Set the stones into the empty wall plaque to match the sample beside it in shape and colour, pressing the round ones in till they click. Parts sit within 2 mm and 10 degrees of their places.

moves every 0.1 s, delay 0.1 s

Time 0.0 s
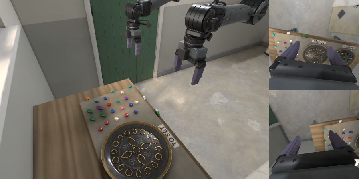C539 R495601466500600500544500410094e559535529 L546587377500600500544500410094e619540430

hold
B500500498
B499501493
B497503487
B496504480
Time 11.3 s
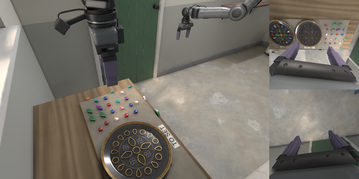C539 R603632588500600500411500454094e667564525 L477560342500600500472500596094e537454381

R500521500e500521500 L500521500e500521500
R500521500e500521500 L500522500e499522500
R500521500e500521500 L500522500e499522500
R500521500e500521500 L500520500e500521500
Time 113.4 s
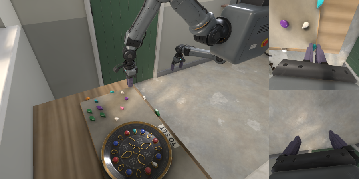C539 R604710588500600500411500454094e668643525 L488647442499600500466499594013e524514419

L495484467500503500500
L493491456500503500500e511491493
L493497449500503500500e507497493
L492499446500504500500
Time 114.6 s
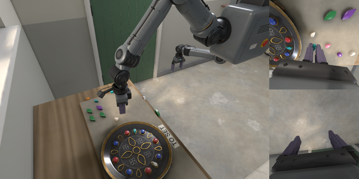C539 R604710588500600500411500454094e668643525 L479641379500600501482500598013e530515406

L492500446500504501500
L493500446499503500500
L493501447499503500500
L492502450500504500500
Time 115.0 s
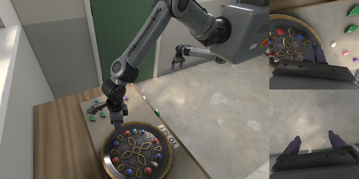C539 R604710588500600500411500454094e668643525 L476641354500600500488500599013e527524398

L493505457500504501500
L495508464
L497510476499501500500
L498510486499501500500
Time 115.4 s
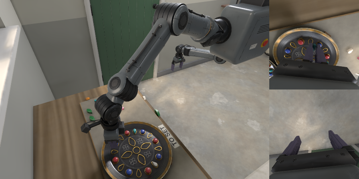C539 R604710588500600500411500454094e668643525 L474644337500600500492499600013e527536390

L499506494500501500500
hold
hold
hold
L500505500500500501493
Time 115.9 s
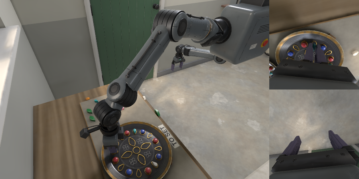C539 R604710588500600500411500454094e668643525 L473646334500600500494500600013e526541388

L500510500500500500493
L500511500500500500493
L500508500
L500506500
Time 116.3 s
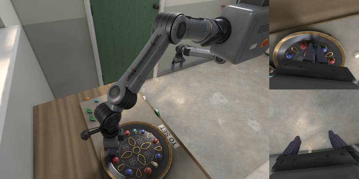C539 R604710588500600500411500454094e668643525 L473649334500600500494500600013e526543387

L500506500
hold
L500502500
L500501500
hold
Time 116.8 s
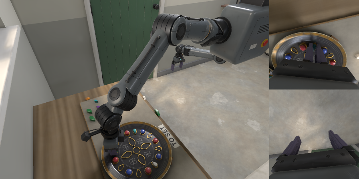C539 R604710588500600500411500454094e668643525 L473651334499600500494500600013e526544387

hold
L500501500500500500510
hold
hold
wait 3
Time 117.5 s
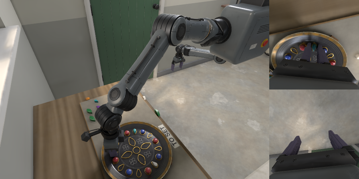C539 R604710588500600500411500454094e668643525 L473651334500600501494499600023e526544387

L500496500
L500489500
L499484505
L498482516
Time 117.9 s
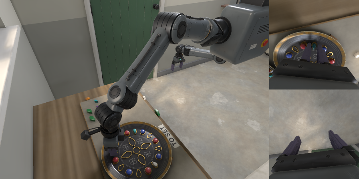C539 R604710588500600500411500454094e668643525 L473648334499600500494500600023e526543387

L497485529
L495491540500501500500
L494496548500502499500
L494499552500502499500
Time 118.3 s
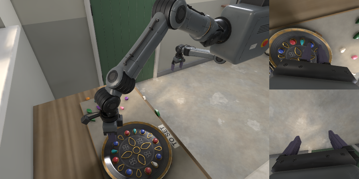C539 R604710588500600500411500454094e668643525 L471643348499600500495500600023e525532394

L494500553500502500500
L494500553
L494500553501501500500
L493500554501502500500
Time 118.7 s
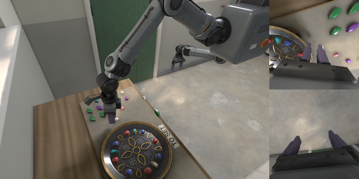C539 R604710588500600500411500454094e668643525 L469642372499600500497500600023e524524404

L493500554
L494500553500501499500
L494499553500502500500
L494499553500502500500
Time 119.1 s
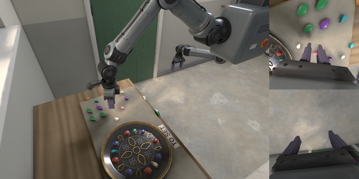C539 R604710588500600500411500454094e668643525 L466642396500600500499500600023e523519412

L493500552
L493500552500502500500
L494502548
L495505540
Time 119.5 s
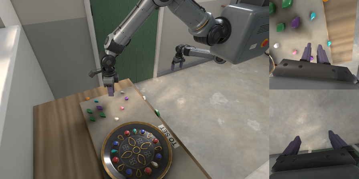C539 R604710588500600500411500454094e668643525 L463642419499600500502500600023e521518419

L497507530501501500500
L498507519e494505509
L499506510e495504507
L499503505e497502502
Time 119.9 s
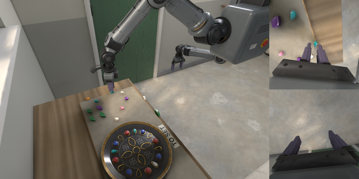C539 R604710588500600500411500454094e668643525 L462645430500600500503500600023e518520423

L500501501500500500500e499501500
hold
hold
L500507500500499500500
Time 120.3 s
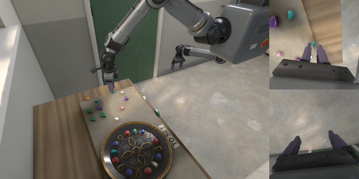C539 R604710588500600500411500454094e668643525 L462646431500600500503500600023e517520424

L500513500500498500500
L500513500
L499509500
L500505500
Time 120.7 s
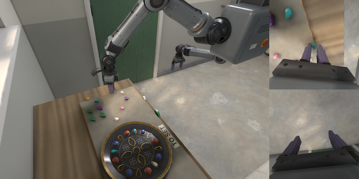C539 R604710588500600500411500454094e668643525 L462650431500600500501500600023e516523424

hold
L500500500
hold
L500500500500500500488
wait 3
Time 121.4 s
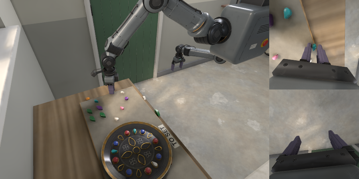C539 R604710588500600500411500454094e668643525 L461651431500600500501500600023e515524423

hold
hold
L500499499
L500493500
L500486499500499500500
